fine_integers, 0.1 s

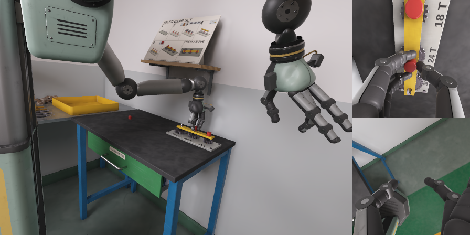R 478 -426 1066, 42 -3 -91, -9 -100 -1, 50, tips 0 -35 145, 23 102 129, 0 33 147, -23 103 129. L 624 107 865, 6 1 -100, -94 -33 -6, 19, tips 0 17 145, 23 0 145, 0 -19 147, -23 -4 145. Base. Camera 36 -644 1153, 51 82 -25, 86 -49 11
47752,-42566,106590,30495,-1432,6803,4952,0,-3458,14483,2303,10239,12925,0,3263,14675,-2303,10285,12879,62381,10716,86513,-25268,17958,-622,1897,0,1744,14473,2303,9,14521,0,-1924,14695,-2303,-351,14524,0,0,0

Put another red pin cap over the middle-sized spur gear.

47750,-42573,106588,30487,-1429,6802,4978,0,-3427,14482,2303,10308,12939,0,3255,14670,-2303,10273,12871,62494,10740,86241,-25264,17954,-642,405,0,1248,14300,2303,-45,14506,0,-1072,14424,-2303,-338,14526,0,-17,-4
